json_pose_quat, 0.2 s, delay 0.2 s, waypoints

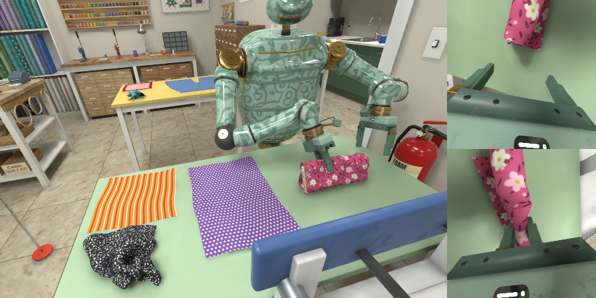R 469 -6 869, 44 25 -86, 89 -1 45, 22. L 446 197 895, 25 -14 -96, -97 0 -25, 110. Base. Camera 995 -493 1338, -84 19 -51, 25 97 -5
{"right": {"position": [0.469, -0.006, 0.869], "rotation": [0.077, 0.665, 0.699, 0.250], "gripper": 0.022}, "left": {"position": [0.446, 0.197, 0.895], "rotation": [0.038, -0.692, 0.707, -0.139], "gripper": 0.110}, "base": [0.000, 0.000, 0.000]}

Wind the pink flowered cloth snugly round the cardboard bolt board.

{"right": {"position": [0.456, -0.007, 0.862], "rotation": [0.152, 0.635, 0.688, 0.317], "gripper": 0.019}, "left": {"position": [0.447, 0.197, 0.895]}}
